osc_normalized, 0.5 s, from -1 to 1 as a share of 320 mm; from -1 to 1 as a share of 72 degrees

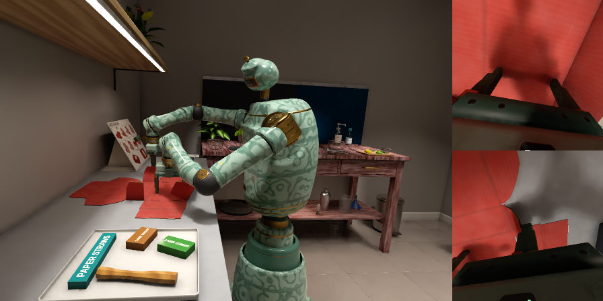R 584 -178 72, 0 -8 -100, -5 -100 8, 0. L 482 33 15, 0 -8 -100, -100 6 0, 99. Base. Camera 384 1104 384, -12 -98 -17, -99 11 5

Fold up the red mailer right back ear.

[0.010, 0.160, -0.026, 0.000, 0.000, 0.000, 1.00, 0.000, 0.000, 0.000, 0.000, 0.000, 0.000, -0.81, 0.000, 0.000, 0.000]
